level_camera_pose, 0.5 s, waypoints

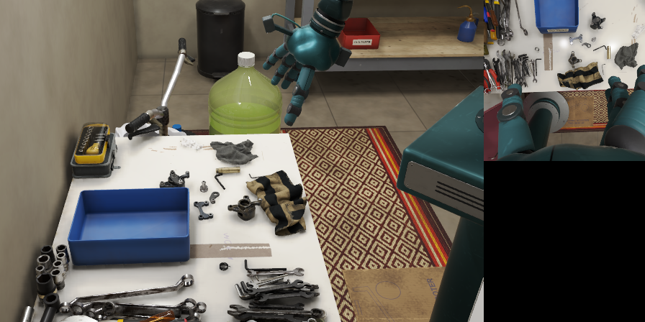R 95 497 975, -40 92 -1, -6 -2 100, 126, tips 0 -76 144, 35 99 132, 12 74 147, -12 74 147, -35 99 132. Camera 824, 1 55 83, 100 -2 0
R524624494460592499494498600126t500500500i500500500m500500500r500500500l500500500

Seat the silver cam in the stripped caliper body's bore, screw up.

R519633498457590504493492599114t500511500i500503497m500489500r500489500l500503497
